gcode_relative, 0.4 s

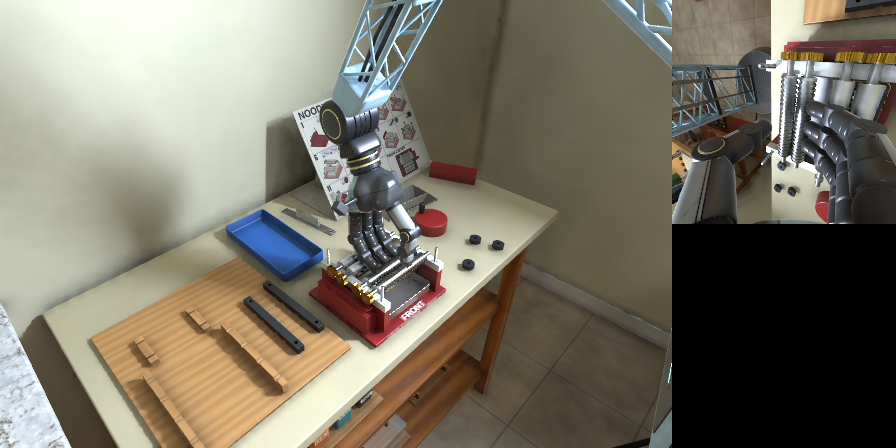R 601 -18 127, -44 8 -89, 88 -16 -45, 43, tips 0 -29 176, 30 38 180, 0 38 180, -30 38 180. Base. Camera 274 587 697, 50 -64 -59, -80 -60 -3

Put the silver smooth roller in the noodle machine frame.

G91 G1 X-0.4 Y0.0 Z0.3 A0.0 B0.0 C0.0 S26.3
M100 (index) 0.0 -9.3 -2.2
M100 (middle) 0.0 -8.3 -2.4
M100 (ring) 0.0 -9.3 -2.3
